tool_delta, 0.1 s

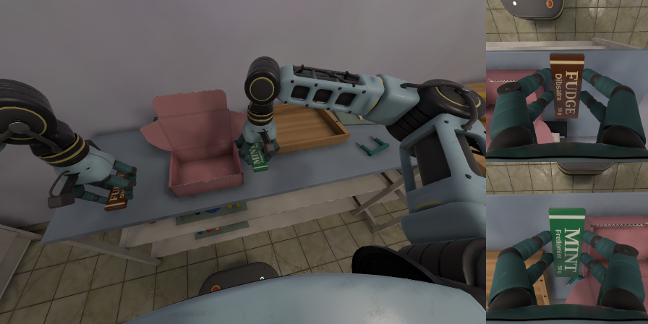R 42 374 314, 1 100 -1, -98 1 -22, 37, tips 18 -26 130, 19 26 130, -19 26 130, -19 -27 131. L -301 351 183, 0 100 0, -98 0 -20, 37, tips 19 26 131, 19 -27 131, -19 -27 131, -19 26 131. Base. Camera 512, 0 79 61, 100 0 0

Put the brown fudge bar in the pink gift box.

R471562511499499500485t500508498i500484496m500491498r500513497 L500500500500500500485t500489497i500517495m500517495r500485495 B500500500
